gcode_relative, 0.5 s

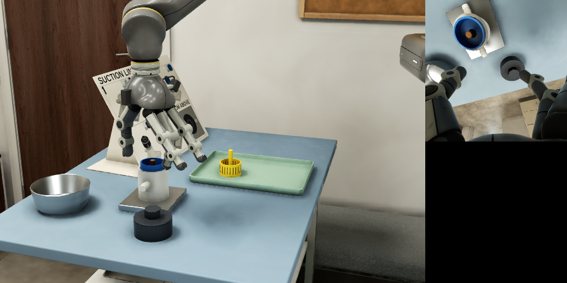R 737 202 1002, -1 1 -100, -82 57 1, 100, tips 0 -69 176, 30 125 157, 0 54 178, -30 125 157. Base. Camera 495 1316 1394, 9 -95 -31, -100 -9 1

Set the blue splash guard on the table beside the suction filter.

G91 G1 X9.5 Y-73.6 Z-10.0 A0.1 B0.4 C-8.2 S79.1
M100 (thumb) 0.0 7.8 0.1
M100 (middle) 0.0 -2.3 0.1
